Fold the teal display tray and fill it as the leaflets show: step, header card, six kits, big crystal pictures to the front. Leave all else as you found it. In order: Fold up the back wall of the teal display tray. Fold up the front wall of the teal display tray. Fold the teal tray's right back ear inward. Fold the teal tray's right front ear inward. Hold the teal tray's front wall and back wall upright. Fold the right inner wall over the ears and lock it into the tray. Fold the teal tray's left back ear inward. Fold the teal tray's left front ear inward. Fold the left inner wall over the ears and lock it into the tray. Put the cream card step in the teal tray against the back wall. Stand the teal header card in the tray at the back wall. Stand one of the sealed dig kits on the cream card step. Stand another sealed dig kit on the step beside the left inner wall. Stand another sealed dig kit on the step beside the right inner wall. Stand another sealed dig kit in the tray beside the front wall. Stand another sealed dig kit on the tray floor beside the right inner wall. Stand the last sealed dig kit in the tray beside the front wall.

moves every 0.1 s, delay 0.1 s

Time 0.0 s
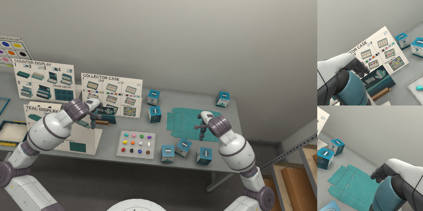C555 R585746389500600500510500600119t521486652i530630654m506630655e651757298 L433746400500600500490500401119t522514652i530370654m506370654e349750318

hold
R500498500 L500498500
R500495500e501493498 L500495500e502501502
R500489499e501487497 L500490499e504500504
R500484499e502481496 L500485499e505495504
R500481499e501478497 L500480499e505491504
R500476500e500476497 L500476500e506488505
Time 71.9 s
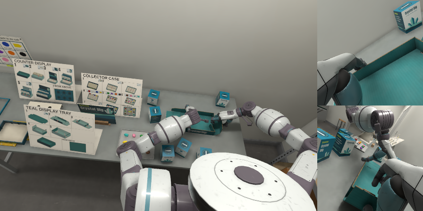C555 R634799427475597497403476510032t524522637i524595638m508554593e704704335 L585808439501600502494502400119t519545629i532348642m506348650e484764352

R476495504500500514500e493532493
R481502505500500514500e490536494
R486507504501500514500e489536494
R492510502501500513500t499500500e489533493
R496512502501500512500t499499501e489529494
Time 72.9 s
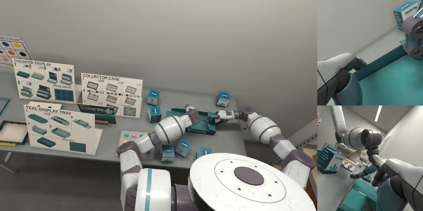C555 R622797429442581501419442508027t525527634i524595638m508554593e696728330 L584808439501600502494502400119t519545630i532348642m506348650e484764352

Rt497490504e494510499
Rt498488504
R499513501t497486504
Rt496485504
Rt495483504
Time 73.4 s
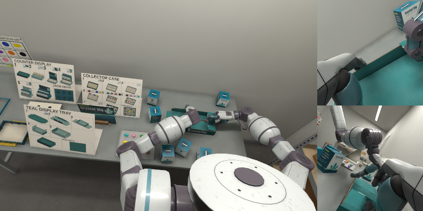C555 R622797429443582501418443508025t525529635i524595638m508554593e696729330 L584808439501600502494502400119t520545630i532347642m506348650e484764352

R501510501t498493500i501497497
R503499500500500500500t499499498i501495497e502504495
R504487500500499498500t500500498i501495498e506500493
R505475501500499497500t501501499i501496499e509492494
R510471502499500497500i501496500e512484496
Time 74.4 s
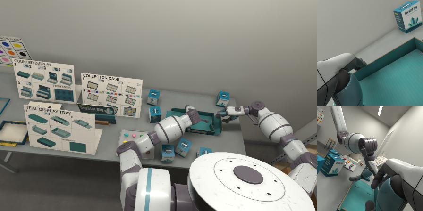C555 R637783427450586500414450509015t524533632i526582633m508554591e705720324 L584808439501600502494502400119t520545629i532348643m506348650e484764352

R545531498e495508501
R525548499e486518507
R501556501e479524511
R475554502e477525512
R459539504e481520509
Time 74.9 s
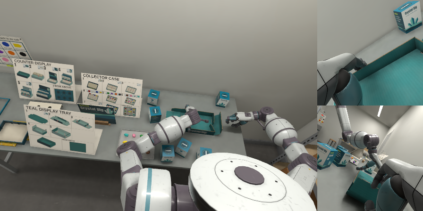C555 R655798425449586500414449509019t524531634i525586635m508554593e701725325 L585808439501600502494502400119t520545629i532348642m506348650e484764352

R459519504e489511505
R467505502e496504501
R474497502
R475496502500500498500
R474496502500500495500
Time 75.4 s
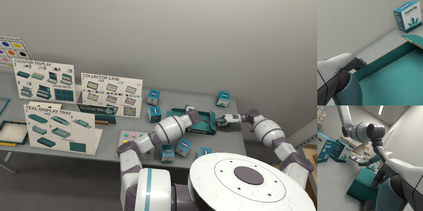C555 R638806427449586499414450509018t524531634i525585635m508554593e696730328 L585808439501600502494502400119t520545629i532348643m506348650e484764352

R473499502500500490500
R478505502499500482500i499504502e505482508
R485508502498500476500e505474513
R491509502498500473500e503472517
R492510501498500476500t499500499e499477517
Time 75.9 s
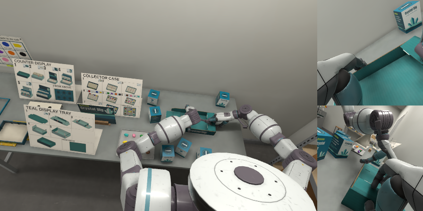C555 R629806428470595497405471510020t525530634i525586635m508554593e698724331 L585808439501600502494502400119t520545629i532348642m506348650e484764352

R494508501499500485500i500501501
hold
Rt499502499
hold
Rt499501499
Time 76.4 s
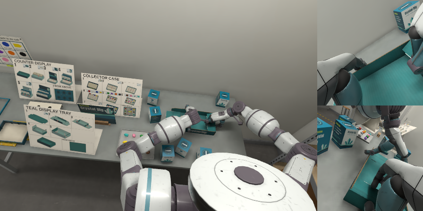C555 R628808428493600495401493510021t524528634i525587635m508554593e698717335 L585808439501600502494502400119t519545629i532347642m506348650e484764352

R498504501500500497500i500496501
R498506501499500494500t500504499i500497499m500500499
R499507501499500490500t501511497i502490496m500500497
R500510501499500487500t501515496i502488495m500499496
R500513501499499485500i502487496m500500496
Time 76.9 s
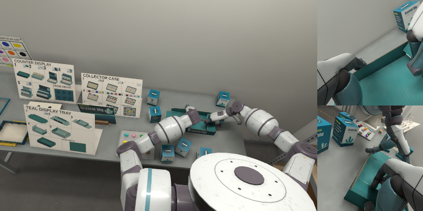C555 R628808428500600495401500511021t524528633i525586634m508554592e698716337 L584808439501600502494502400119t520545629i532347642m506348650e484764352

R501515500498499484500t501516495m500500496
R501517500498500484500m500500496
R501518500498500485500m500500496
R501517500499499489500e491496512
Rt500516496m500501497
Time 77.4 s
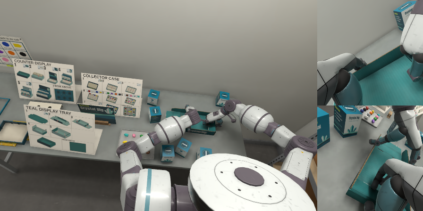C555 R629810428523597492403524511017t525529632i527581630m508554585e694711343 L584808439501600502494502400119t520545630i532347642m506348650e484764352

hold
Rt500517495i501491500m500501497
hold
hold
R501515499t500518494i501489499
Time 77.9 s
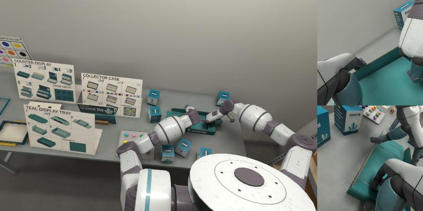C555 R630810428527596492404527510017t526530633i527581630m508555581e694710345 L584808439501600502494502400119t520545630i532347642m506348650e484764352

R502515499
hold
R503514499t501519494i502488499m500500499
hold
hold
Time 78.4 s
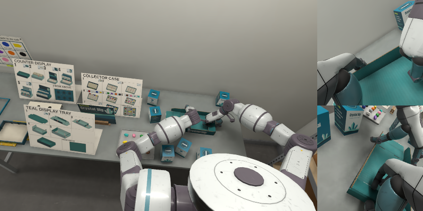C555 R630810428526596492404527510016t526531632i527581630m508555580e694710345 L584808439501600502494502400119t520545630i532347642m506348650e484764352

Rt501519493i502487497m500501499
hold
hold
R504512499499499503500
R505510499499499508500
R505508499500500511500
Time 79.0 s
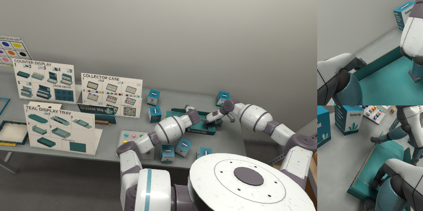C555 R630810428525597492404525510015t526533632i527580630m508556579e694710344 L584808439501600502494502400119t520545630i532347642m506348650e484764352

R506507499500500512500
R506505500501500513500
R506504500501500514500t501518495i502485496
R505503500500500515500
R505503500500500514500t501517494i502484495
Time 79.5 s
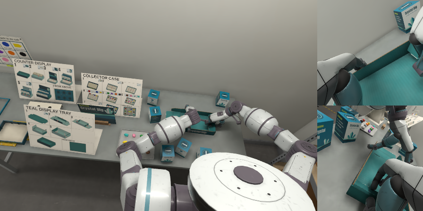C555 R630809428502600495401503510009t525538631i527579631m508556579e698715337 L584808439501600502494502400119t520545630i532347642m506348650e484764352

R504504501500500509500
Rt502518492i503484494
Rt502518491i503483493
hold
Rt501520490i503483492
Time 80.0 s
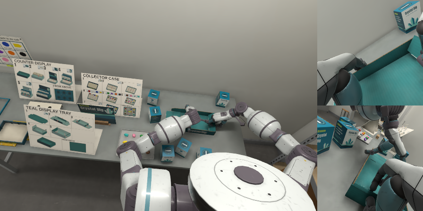C555 R631808428489599496401489510006t525539633i527576633m508556579e699719334 L584808439501600502494502400119t520545630i532348643m506348650e484764352

hold
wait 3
R499508500499500495500t500510495i501491496e498495505
R497510500498500491500t500499500i500499500e496491510
R496511500498499488500i500501500
R495512500498499488500
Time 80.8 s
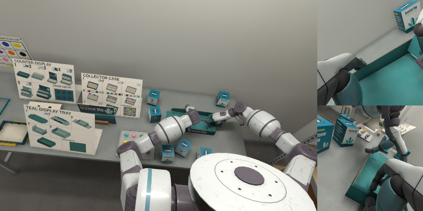C555 R631808428495600496401495511007t526539633i527576632m508556579e699716335 L584808439501600502494502400119t520545630i532348643m506348650e484764352

R494513500499500489500t500501500i500502501
R493512500499500491500t500501500i500502502
R492513500499500494500t500497500i499506502m500500501
R491513500499500496500t500493500i498511503m500499506
R491511500t499491499i497516502m500498509
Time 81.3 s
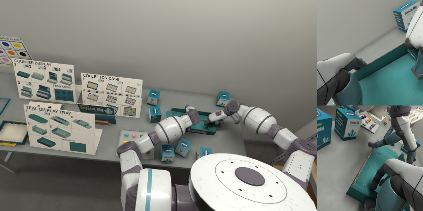C555 R630810428511599494401512510014t525533634i528580633m508556579e696713340 L585808439501600502494502400119t519545630i531347642m506348650e484764352

R493506501t498492500i496514502m500498509
R495504501t498495499m500500507
Rt498497500i499501500m500500506
Rt499505500i501494499m500500503
R500503501t500511499i502488497m500500498
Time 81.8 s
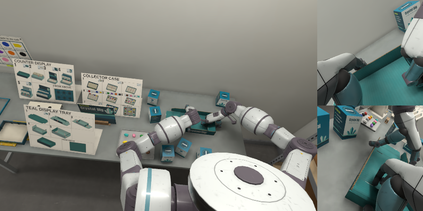C555 R627812428513599494401514510034t524521634i524597636m508554591e695714341 L584808439501600502494502400119t520545629i532347642m506348650e484764352

Rt500516497i502485496m500500496
hold
Ri501492498m500500496
Rt501514496i501493498m500500496
R497501501t501520494i502487495m500500496
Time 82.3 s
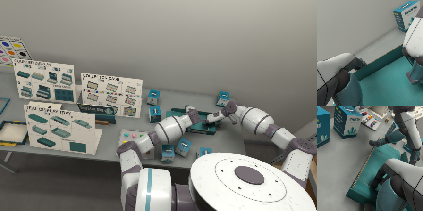C555 R628812428513599494402514511023t524526633i526585634m508554587e695714341 L585808439501600502494502400119t520545629i531347642m506348650e484764352

R497501501499499500500t502520494i503486494m500500496
R497499501t502522494i503483493m500500496
R497498501i503483492m500500496
R497497501m500501497
R497496501i503483491
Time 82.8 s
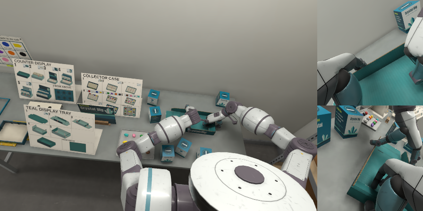C555 R629813428513599493401514510018t525531632i525583635m508554581e695714341 L584808439501600502494502400119t519545629i531347642m506348650e484764352

R497495501
R497496501
hold
Ri504482489m500501499
hold
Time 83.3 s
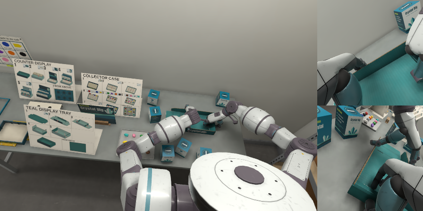C555 R629812428514599493401514510015t525533632i525584636m508555579e696713341 L584807439501600502494502400119t518545629i531347642m506348650e483764352

R496498501
hold
Rt501515496
Rt501513497i503483491
R495499501t500506499i501492496
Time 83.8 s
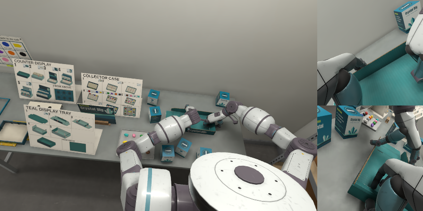C555 R629812428514599493402514510015t525534632i526584636m508556578e696713341 L584807439501600502494502400119t518545629i531347642m506348650e483764352

R494500501500500502500t500500499i500501500
R492500502500500503500t500500499
R492500502500500503500t500500499
R492500501499500503500i500500499
R493500501499500503500t500501498i500501499
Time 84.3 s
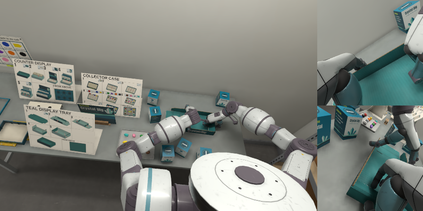C555 R628812428511599494401511510021t526530634i526586637m508556578e696714340 L584808439501600502494502400119t518545629i531347642m506348650e484764352

R493498501500500504500t499498497i499506499m500499502
R494494501500500506500t496494502i498510501m500499507
R496490501500500509500t501491506i498512504
R499486502500500512500t500493506i498508504m500500507e506502491
R502488502501500514500t501496502i500501502m500500507
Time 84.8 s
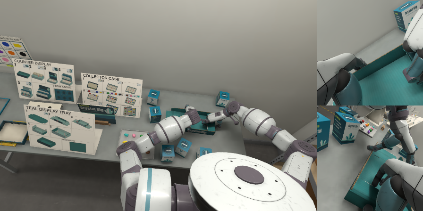C555 R626810428501600494401502510034t524521637i524596638m508555584e697716338 L584808439501600502494502400119t518545629i531347642m506348650e483764352

R504492502501500515500t500498502i500497501m500500506
R503497501500500511500m500499505
Rt497501501i500498500
R499501501500500501500t495503500
Rt495504499
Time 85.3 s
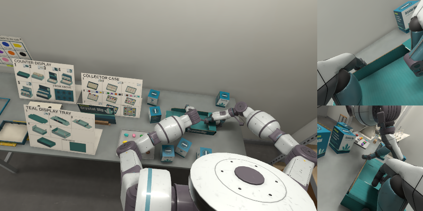C555 R626805428482598496402483510039t525515642i523596640m508554592e698720334 L584808439501600502494502400119t518545629i531347642m506348650e484764352

hold
R501501502t499502499i500499498
R502501503500500502500t501501500i501496495
R502501503500500504500t502501500i502492496
R503502502t501504499i500498501
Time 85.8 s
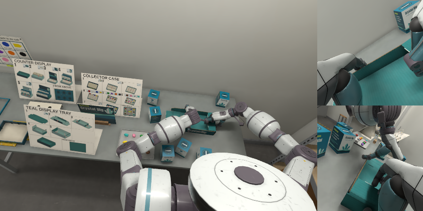C555 R626805428481598497402482510035t522518641i524594638m508554593e698720333 L584808439501600502494502400119t518545629i531347642m506348650e484764352

R503503501t501515497i501492501m500500497
R503504501500500498500t501525494i502485497m500499496
R502504501500500495500t502527493i503480493
R500503502499500492500t502523494m500500496
R499503502499500489500i503482492m500500496
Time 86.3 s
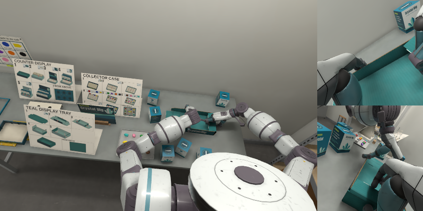C555 R628807428482598497402482510026t523525639i524589639m508553589e698720333 L584808439501600502494502400119t518545629i531347642m506348650e484764352

R498502502499500492500t501519495m500500496
R498500501500500496500m500500496
R498500501m500500496
hold
Rm500501497
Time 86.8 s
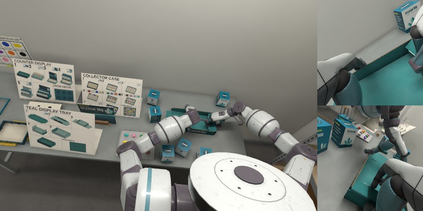C555 R629808428493600496401493511023t523528638i524588638m508553583e698718335 L584808439501600502494502400119t519545629i531347642m506348650e484764352

hold
R497501501499499497500e498493506
R497503501499499492500i503483491m500502498
R497505501499499488500
R498507501499500486500
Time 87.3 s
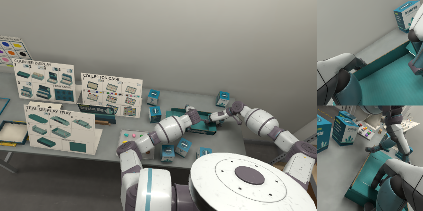C555 R629809428500600495401500511022t523529638i525588638m508556579e698716337 L584808439501600502494502400119t519545629i531347642m506348650e484764352

R498509501499499486500
R499510501498499486500t502518490i504479488
R499510501498499486500
R499509500499500487500
R499505500500500492500t501512496
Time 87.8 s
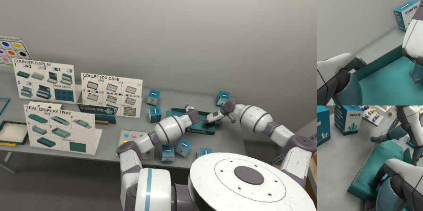C555 R630812428524597492404524510016t524534632i525584636m508556578e694712343 L584808439501600502494502400119t519545629i531347642m506348650e484764352

hold
Rt501511499i503485492
Rt501509499i503487492
Rt500507499i502488493
Rt501511497i503485491
R500501500t501512497i503484491
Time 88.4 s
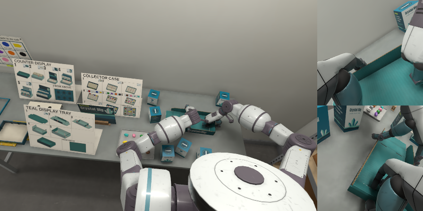C555 R630813428528596492405529511016t524533632i526583635m508556578e693711345 L584808439501600502494502400119t519545629i531347642m506348650e484764352

R501501500t501518496i504479490
Rt501517496i504479489
R501500500
hold
hold
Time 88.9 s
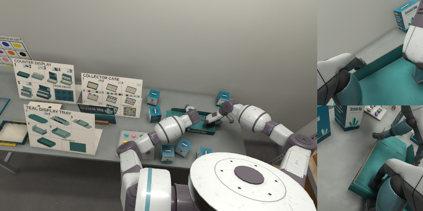C555 R631813428528596492405529511012t524536632i526581636m508556578e693711345 L584808439501600502494502400119t519545629i531347642m506348650e484764352

hold
Rt501512498
hold
Ri504480487
R498498500499500501500
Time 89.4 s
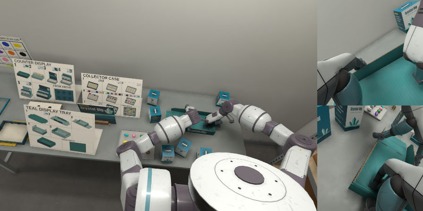C555 R631813428529596492405529511010t524537632i526580636m508556578e693711345 L584808439501600502494502400119t519545629i531347642m506348650e484764352

R500497500499500505500
R501495500500499510500
R502494500500499514500e510505488
R504493501500500515500
R504493501500500516500
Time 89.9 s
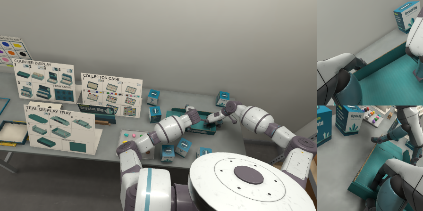C555 R631812428516598494402517510012t524536633i526580636m509557578e695712342 L584807439501600502494502400119t519545629i532347642m506348650e484764352

R505493501500500517500
R505493501501500517500
R505494501500501516500i505480485
R504496501500501512500
Rt501518494i505478483
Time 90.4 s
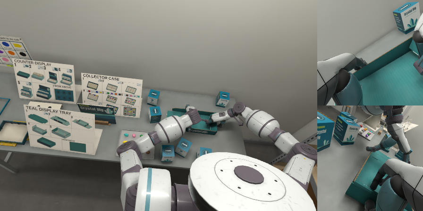C555 R631810428493600496401493511017t524532635i526583638m508558579e698717335 L585807439501600502493502400119t521545629i534347642m506348650e484764352

hold
hold
hold
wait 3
R501499501499500497500t500510498i502487493
R499500501499500492500t500501500i500501500m500500501
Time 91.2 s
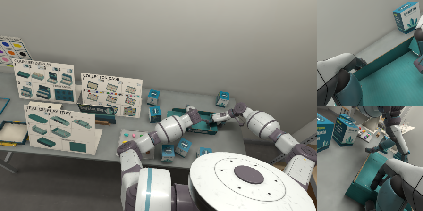C555 R631810428491600496401491511018t524532634i525582637m508557578e699718334 L585807439501600502493502400119t522545629i534347642m506348650e484764352

R497501501499499490500t500499500e496487511
R495503501498499490500t500499500i500501500m500501500
R493504501498500490500t500499499
R491505501499500492500i500501500
R492504501500500494500t500496498i499505499m500499501
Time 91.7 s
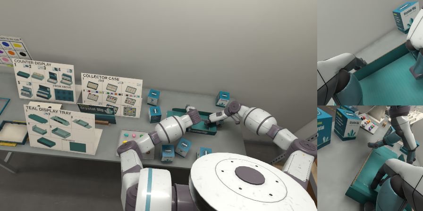C555 R630811428508599493401509511023t523528636i525585638m508558579e696714339 L585808439501600502494502400119t522545630i534347642m506348650e484763352

R492504501500500496500t501493500i499509498m500499506
R493503501t501494499i499508497m500500507
R494502501t501497498i500503498m500498509
Rt501500497i500499499m500496507
Rt501502497i500498500m500498507
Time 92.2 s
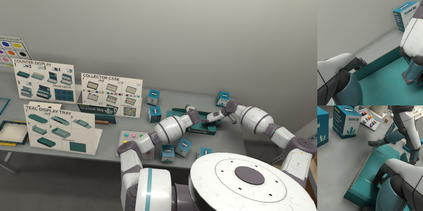C555 R628812429513599493401514511034t524519635i524593635m508556587e695713342 L585808439501600502494502400119t521545630i533347642m506348650e484763352

Rt501503497i500498500m500499506
Rt501504498m500501505
Rt501505498
Rm500501502
Rt501504498
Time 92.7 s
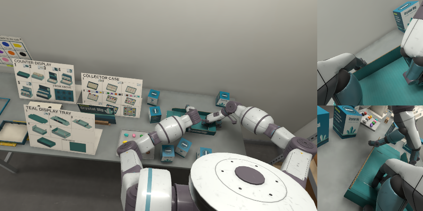C555 R628813429513599494401513511031t525521633i525591635m508554595e695714342 L585808439501600502494502400119t521545630i533347642m506348650e484764352

Rt500503500i500498501m500500499
R498499501t499502500i500495500m500500498
hold
R499499501i500495500
R500498501t499503500i500499500
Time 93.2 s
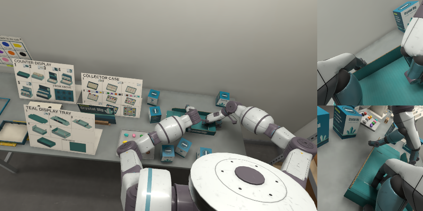C555 R628812429513599494401513511028t525522634i525587635m508555593e695713341 L585808439501600502494502400119t521545630i533347642m506348650e484764352

R501497501t500511498i501492497m500499497
R501497501t501519494i503485493m500499496
R501497501t502523492i504481491m500499496
R499497501i503484493m500500496
Rt502521493i503482492m500500496
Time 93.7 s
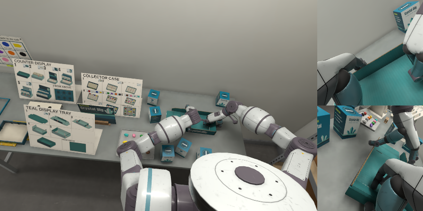C555 R629811428513599494402514511018t525529632i526581634m508554589e695713341 L585807439501600502494502400119t520545629i532347642m506348650e484763352

R496498501t501520495m500500496
Ri503483491m500500496
Rt501517496m500500496
Ri504483489m500500496
hold
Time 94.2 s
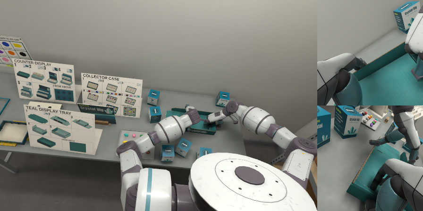C555 R630811428513599494402514511013t525533632i526580637m508554583e696713341 L585807439501600502494502400119t519545629i532347642m506348650e484763352

Ri504482488m500501497
R494498501t501509498i502488493m500500499
R493499501499499502500t500502499i500497498m500500501
R492500501499499503500t500499500i500501500
R492501502500500503500
